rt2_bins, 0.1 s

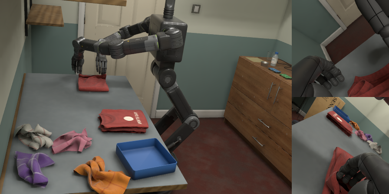R 356 -126 52, 1 32 -95, 0 95 32, 44, tips 15 17 125, 21 76 125, 4 76 125, -12 77 121, -28 79 109. L 513 -124 51, 0 23 -97, -3 97 23, 44, tips 15 -17 124, 21 -77 125, 4 -76 125, -13 -77 122, -28 -79 109. Base. Camera 608 1874 784, -26 -88 -40, -97 22 13

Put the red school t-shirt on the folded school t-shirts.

0 129 127 133 121 128 129 137 128 128 128 128 128 128 128 128 128 128 128 128 128 128 128 128 130 133 123 128 132 138 128 128 128 128 128 128 128 128 128 128 128 128 128 128 128 128 128 128
